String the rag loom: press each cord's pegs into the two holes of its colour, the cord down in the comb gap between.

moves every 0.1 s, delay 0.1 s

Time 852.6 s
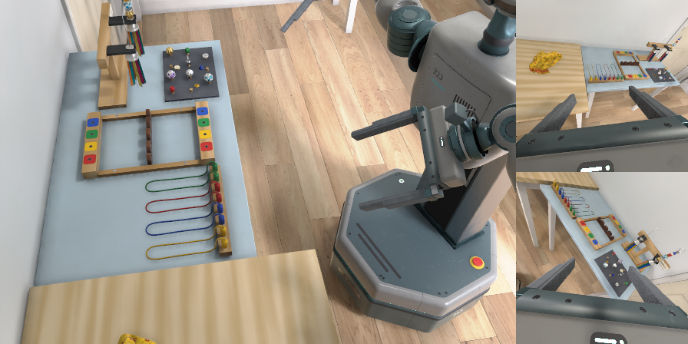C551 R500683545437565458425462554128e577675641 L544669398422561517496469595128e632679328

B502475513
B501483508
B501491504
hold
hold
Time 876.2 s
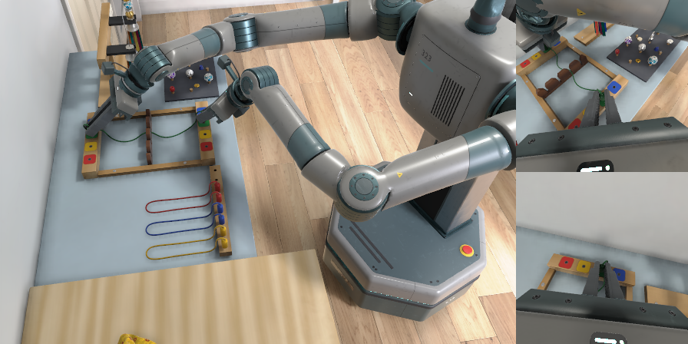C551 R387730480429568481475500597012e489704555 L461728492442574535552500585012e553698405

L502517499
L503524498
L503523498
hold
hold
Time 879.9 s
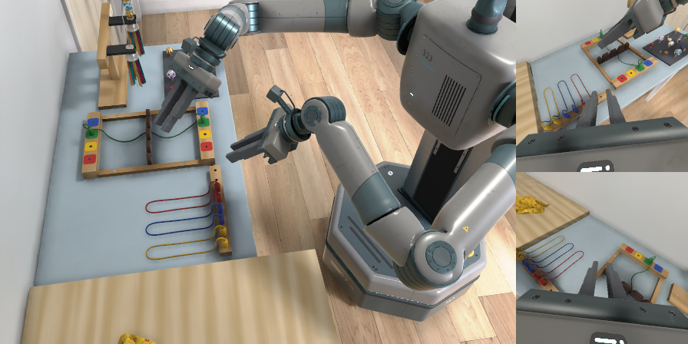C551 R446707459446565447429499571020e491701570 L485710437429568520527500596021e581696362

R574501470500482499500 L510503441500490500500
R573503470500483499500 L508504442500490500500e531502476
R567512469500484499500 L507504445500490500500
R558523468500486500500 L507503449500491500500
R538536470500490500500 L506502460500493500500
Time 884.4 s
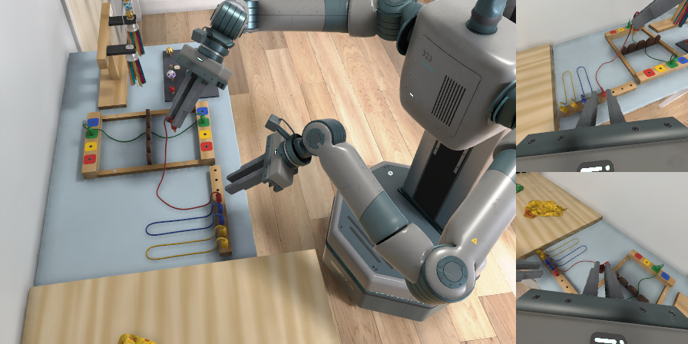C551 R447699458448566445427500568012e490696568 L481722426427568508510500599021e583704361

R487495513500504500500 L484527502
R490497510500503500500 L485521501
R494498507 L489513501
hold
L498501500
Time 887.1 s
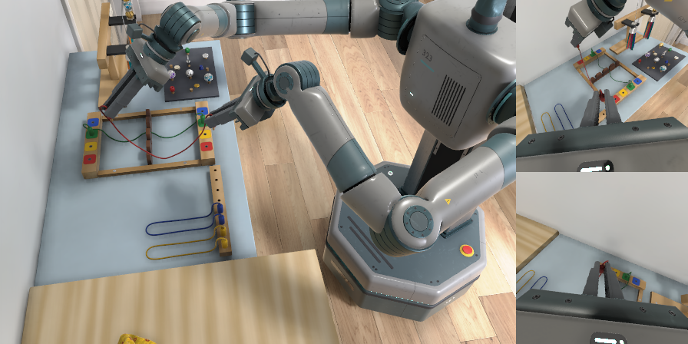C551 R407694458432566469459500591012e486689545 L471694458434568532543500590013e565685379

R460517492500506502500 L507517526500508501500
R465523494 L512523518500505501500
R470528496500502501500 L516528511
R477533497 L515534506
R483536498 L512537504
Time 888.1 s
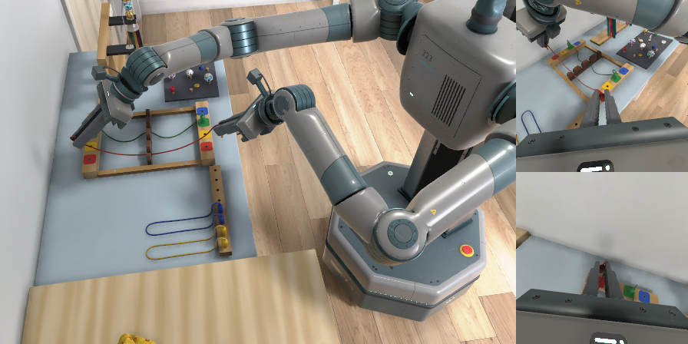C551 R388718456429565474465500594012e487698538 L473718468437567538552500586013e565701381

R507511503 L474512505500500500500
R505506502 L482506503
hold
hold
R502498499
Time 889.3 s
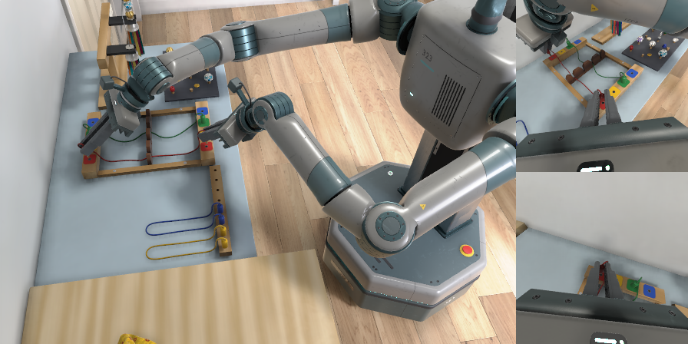C551 R390724457429565474465500594012e487701541 L464724470437568538552500586013e563703386

R501507501 L501507499e501505500
R501508501 L501508500e502503498
R501510500 L501510500e502506499
R502513500 L501514500e503509499
R502520500 L502521499
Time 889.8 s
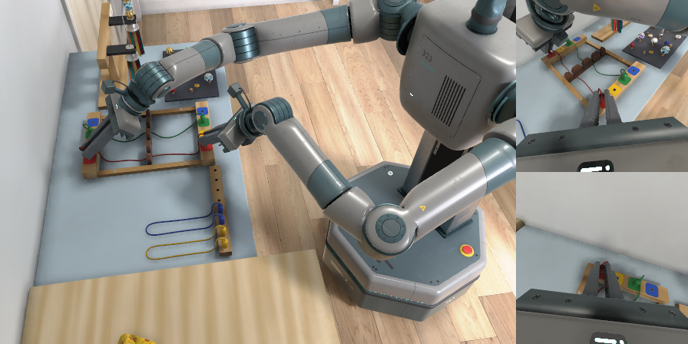C551 R390728457428565474465500594012e488704541 L464728470436567538552500586013e564705385

R503526501 L503527499
R503525501 L503525498
hold
hold
R502517501 L502518499
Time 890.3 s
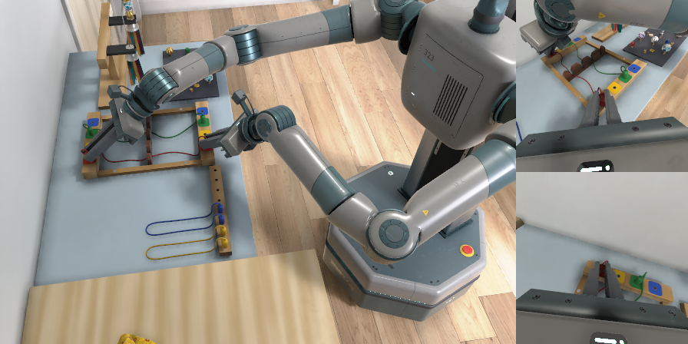C551 R390730457427562473465500594013e488707542 L464730469434564539552501586013e565709384

R501506500 L501507500
R500496499 L500497500
R500494499 L500495500499500496500
hold
L501494500
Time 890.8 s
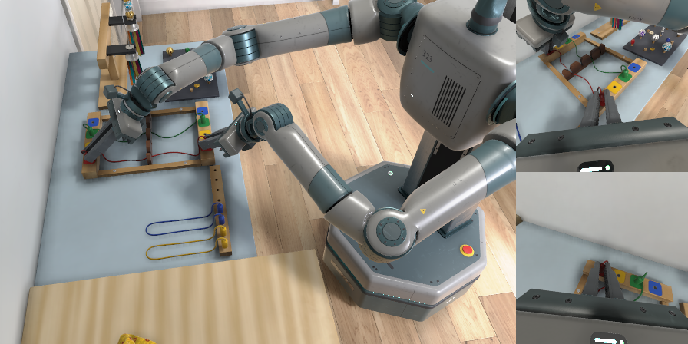C551 R390730457429566474465500594012e488705541 L464730469437567539552499586013e564707385

hold
hold
R502497500500500500500 L502498500
hold
hold
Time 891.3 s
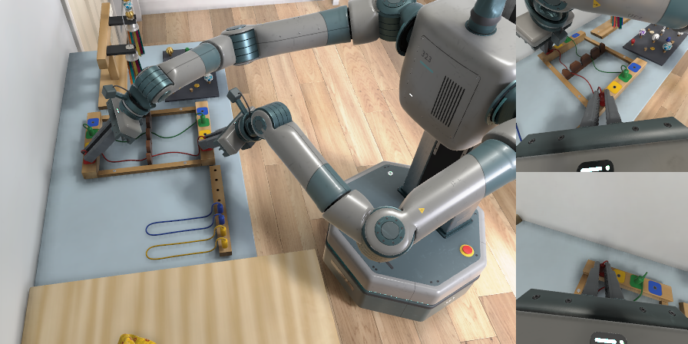C551 R390730457430566474465500594012e488704541 L464730470437568538552499586013e564706385

hold
R502497500500500501510 L502498500500500500510
R502497500500500501509 L502498500500500500508
hold
hold
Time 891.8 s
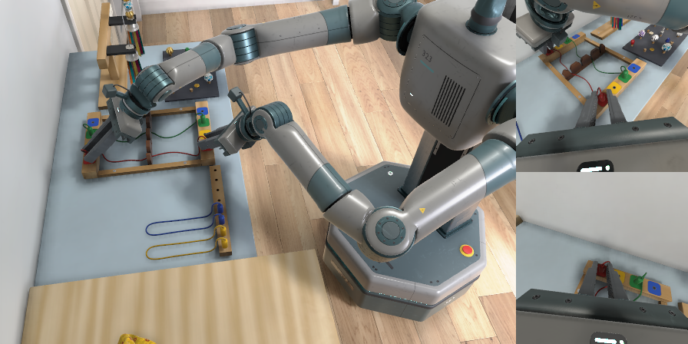C551 R391729457429566474465499594021e488704541 L464729470437567538552500586023e564706385

R502497500 L502497499
R505489501 L505489497
R510478503499500501500 L509478494
R517467505 L515467490
R527461504499498500500 L521462483500499501500
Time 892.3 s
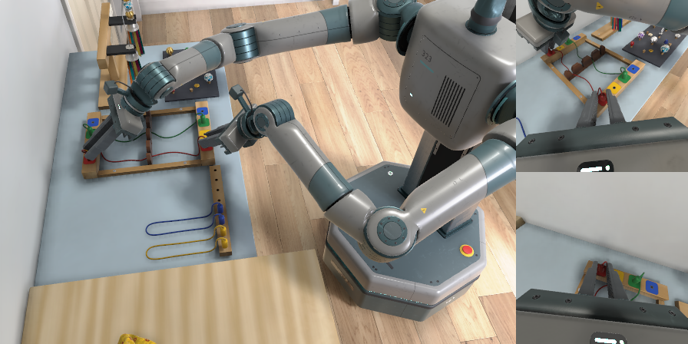C551 R393724458429565474465500594021e488703543 L466724468437567538552499586021e564703383

R542462498500494500500 L527464469500497501500
R554467490500490500500 L530470455500494501500
R564474482500486500500 L531478444500492501500
R568480477500484500500 L530484439500491501500
R570484475500483500500 L529488437500490501500
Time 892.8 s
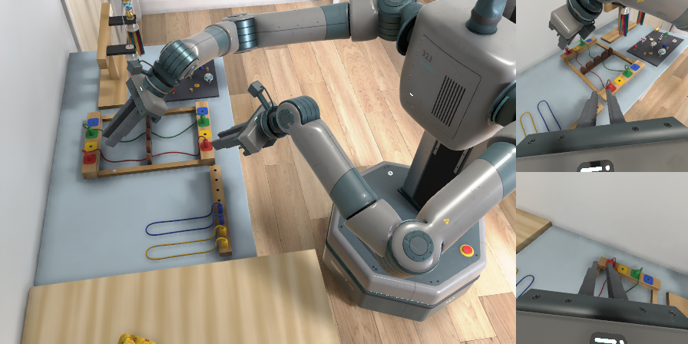C551 R413712454433565464453500588021e487701551 L477713451433566533545500589021e574699369

R571487474500482500500 L527491437501489500500
R572489475500482499500 L525492438500489500500
R572492474500482499500 L523495439500489500500
R573494474500482499500 L520497440500489500500
R573496474500483500500 L516499442500489500500e535499474
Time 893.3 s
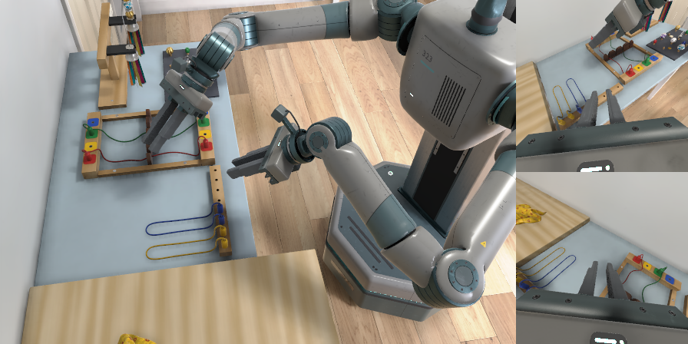C551 R441708444443565449434500575021e488702553 L486710426428566523531500595021e589699355

R573498474500483500500 L513501444500489500500
R573500474500483500500 L510502446500489500500
R573502475500483499500e500503487 L508503447500488500500
R569507475500484499500 L507504448500488500500
R560519473500486499500 L506504452500489500500
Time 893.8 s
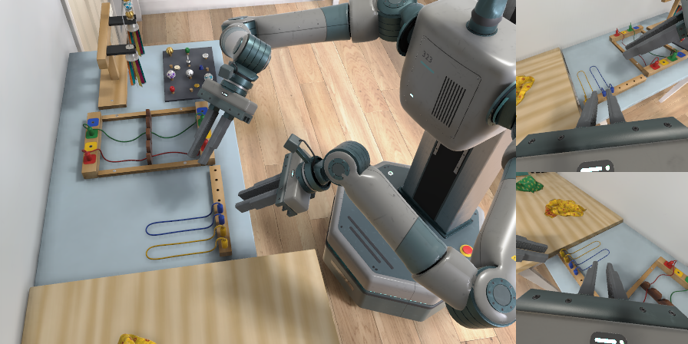C551 R469708433456564438418500558021e488704549 L490711404425566512515500599021e601699347

R545532472501488500500 L505503460500492500500
R524543474 L504501472499495500500
R507546478500496500500 L503500482
R497543482 L502499490
R493535484 L502499494
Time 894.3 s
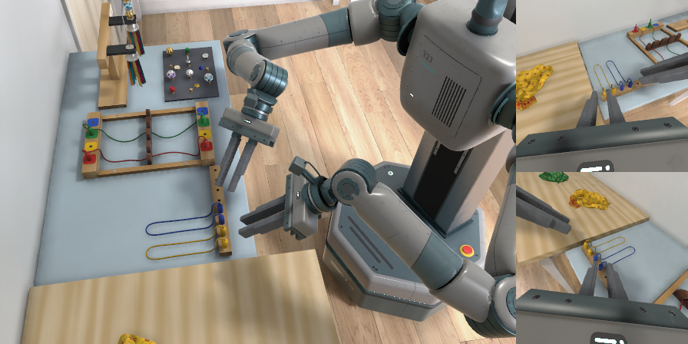C551 R479724423462565434413500549021e490714544 L491712392425566506508500600021e607700344

R492527484 L501499496
R493519487
R496510491
L501499500
hold
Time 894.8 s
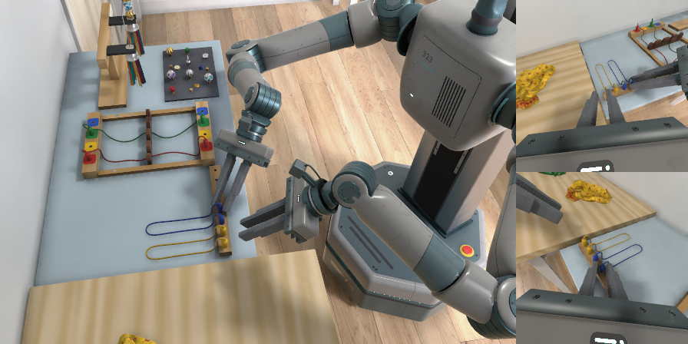C551 R476732418463565434413500549021e492718541 L491712391425566506508500600021e607699344

hold
R501499501500500500479
hold
R501499500
hold
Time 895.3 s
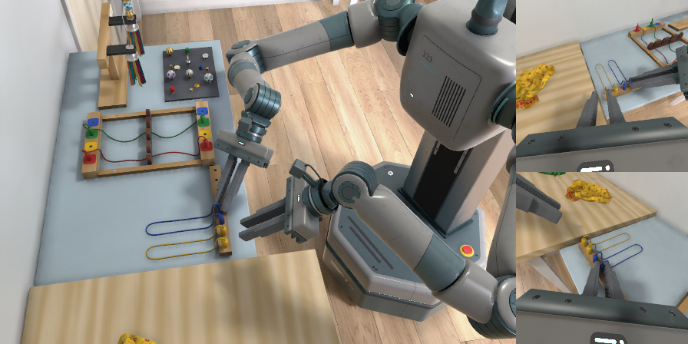C551 R476732418462565434413500549012e492718541 L491712391425566506508500600021e608699344

hold
R501494500
R501487500
R501475500
R501465501 L501499501
R496454505500501500500e491470496 L501499503
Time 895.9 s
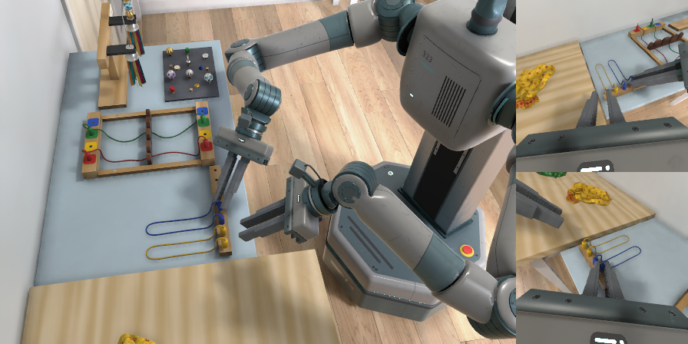C551 R476726418463565434413500549012e491715540 L491712391425566506508500600021e608699344

R489447511500503500500 L500499506
R477448520500506500500 L499499513
R467453529500509500500 L498499520
R458462537500511500500 L496499531
R454468542500512500500 L494500541
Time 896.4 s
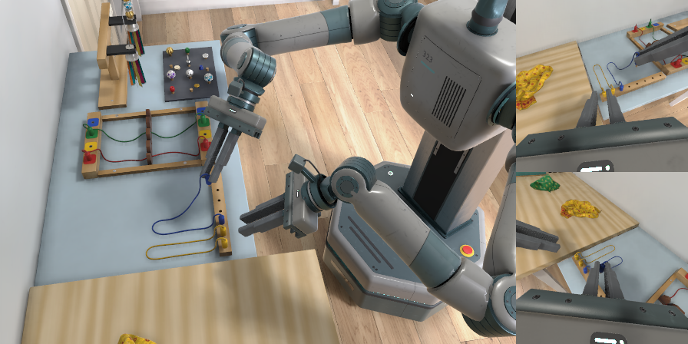C551 R465706427456565438418500557012e487702543 L490712398425566506508500600021e604700345

R453474543500512500500 L490509543
R454478541500512500500 L485519541
R461484535500511500500 L482530529e478518518
R470489527500509501500 L481535517e486520514
R478493520500507501500 L481535507
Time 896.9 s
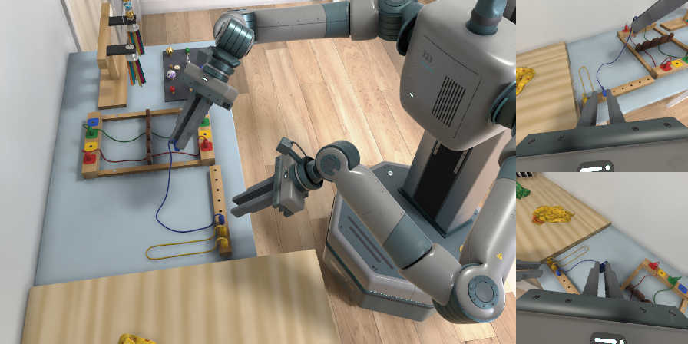C551 R450699441449565444427500568012e487697552 L484720410425566506508500600021e594705353

R483494516500505501500 L482532504
R486496513500504500500 L483527502
R489497511500503500500 L484520502500500501500
R493498507 L489513501
hold
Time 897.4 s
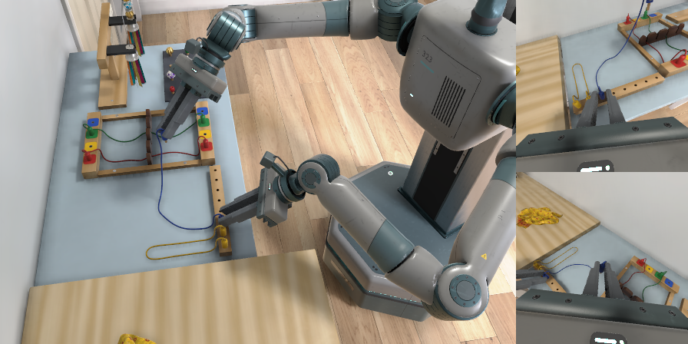C551 R444698447445565447431500572012e487696555 L477731411425566506508500600021e592711356

hold
L500499500
hold
hold
hold
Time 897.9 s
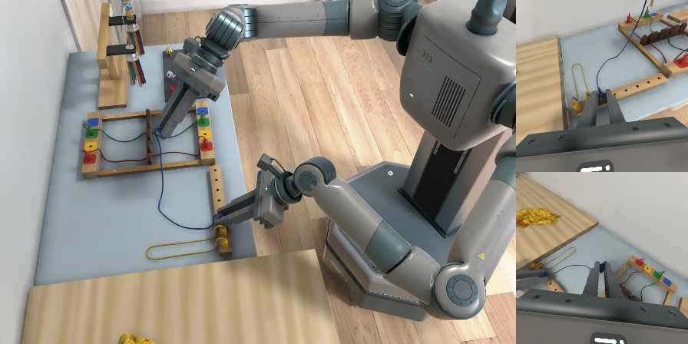C551 R444698447445565447431500572012e487696555 L477732411425565506508500600021e591711357

hold
hold
L501499500500500500479
hold
hold
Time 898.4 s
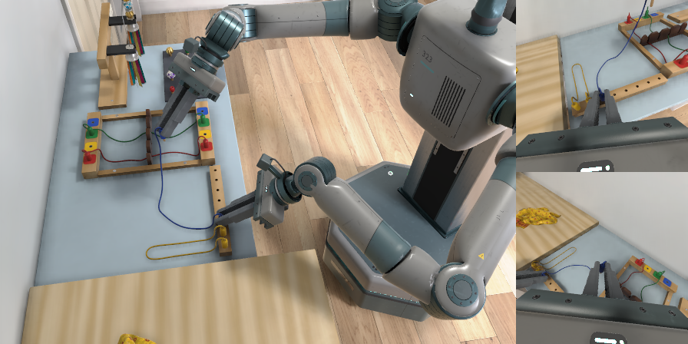C551 R444698447445565447431500572012e487696555 L477732411425566506508500600013e591711357

hold
R501498500 L501497500
R499498500499501501500 L501490500
R497497500 L501481500
R494496500498503502500 L501468501
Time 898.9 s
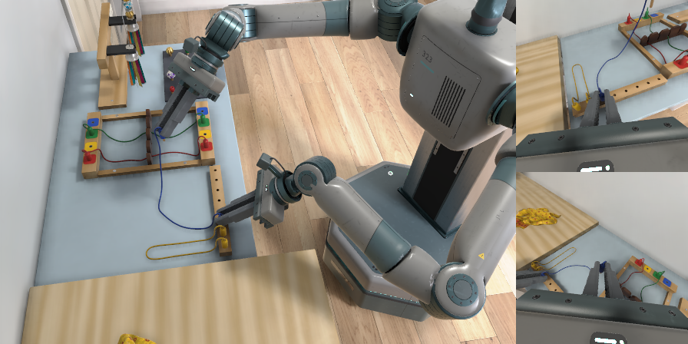C551 R443698447444564447431500573012e487697555 L477730411425566506508500600013e591710357

R490494502498504502500 L501457505
R483493507498506503500 L499448515500502500500
R476492516498508503500 L497444528500505500500e478465509
R471492527498510502500 L495450544500508500500e472467516
R468492536499512501500 L494458557500510500500e468473523
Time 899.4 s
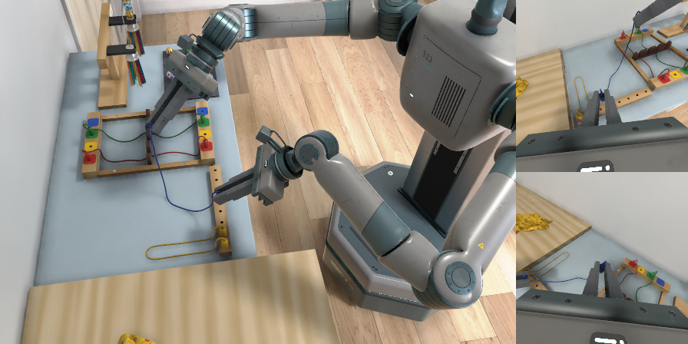C551 R436696451438561451438500578012e487696557 L476711418425565509512500599013e584698359

R467493541500512501500 L493466565500511500500e466478528
R466492544500513501500 L492470568500511500500e466480531
R466493545500513501500 L492471569500511501500
R467493544500513500500 L492473570501512501500
R466494542500513500500 L492476571501512501500
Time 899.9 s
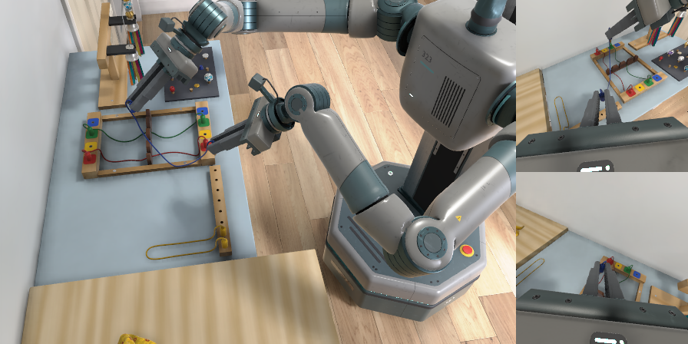C551 R421693470430561463454500589012e488695565 L472698448427565521529500596013e570689372

R465496539500512500500 L492480572501512500500
R463498535500512500500 L491486573500511500500
R462500531500512500500 L491491572500511500500
R463502526501511501500 L491497570500510501500
R464504522501511501500 L492501567500509501500
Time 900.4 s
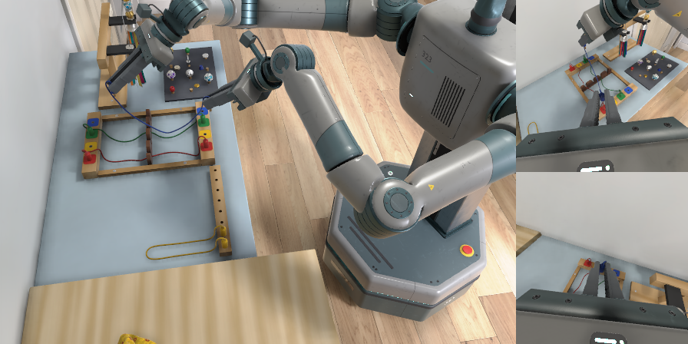C551 R407693482425561474467501594012e489693567 L468694474432566531542500591013e558684389

R466505518501510501500 L493504562500508501500
R467507515500509501500 L495507557500508501500
R468511512500507501500 L500512549501507501500
R468516509500506501500 L505517539501505500500
R469523505 L512524527
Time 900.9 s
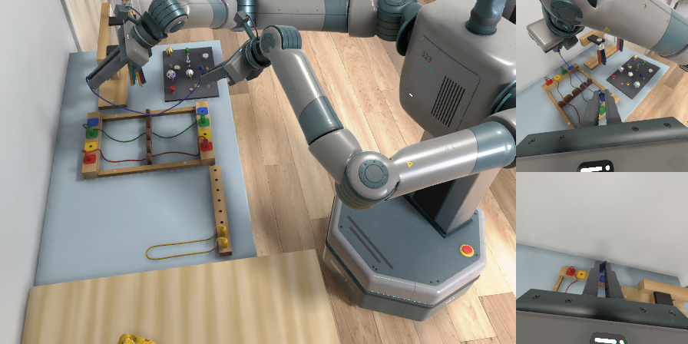C551 R393697489423561483478500598012e488694563 L467698497435565538551500586013e552685404

R472529502 L516529516500502500500
R478534500 L515534508
R485537499 L510538504
R493539499 L502540502
R499538500e504518504 L493539502
